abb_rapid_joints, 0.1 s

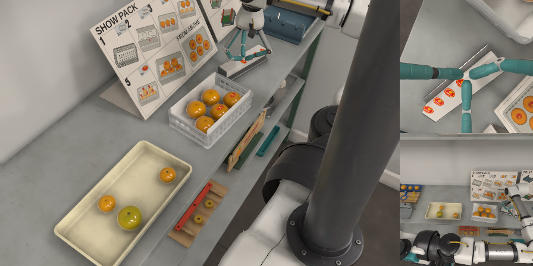R joints 87 90 -78 106 91 -92 10, 459 -582 906, 3 1 -100, 99 11 3, 9, tips 0 -11 168, 9 5 168, -9 6 168. Torso joints 286. Base. Camera 15 230 1628, 39 -52 -76, -79 -61 1
MoveAbsJ [87.0,89.7,-77.6,106.4,91.0,-92.2,10.3], vmax, fine, tool0;
g_MoveTo 9.3;
Set_thumb [0.0,-11.2,167.7];
Set_index [9.4,5.5,167.8];
Set_middle [-9.5,5.9,168.0];
Set_torso [285.6];
Set_base [0.0,0.0,0.0];

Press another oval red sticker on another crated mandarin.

MoveAbsJ [86.4,89.5,-77.1,100.6,90.7,-90.3,-6.8], vmax, fine, tool0;
g_MoveTo 9.0;
Set_thumb [0.0,-11.1,166.9];
Set_index [9.4,5.7,168.1];
Set_middle [-9.2,5.9,167.8];
Set_base [0.0,-0.1,0.0];
